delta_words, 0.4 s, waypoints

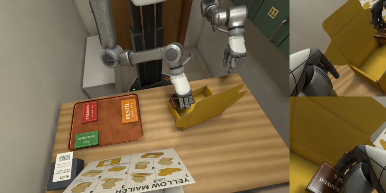R 146 610 357, 7 100 1, 26 -1 -97, 70, tips 11 5 134, 25 91 135, 7 91 135, -11 92 131. L 381 565 504, 1 98 -20, -4 20 98, 27, tips 14 -21 134, 16 -81 136, 6 -46 80, -11 -44 71. Base. Camera 751, -6 85 52, 100 7 0

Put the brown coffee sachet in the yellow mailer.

R right 82 down 28 near 1 ccw 7 tipright 1 close 15t499522499i499488499m500493499r500497500 L right 0t500500500i500500500m500500500r500500500 B500500500
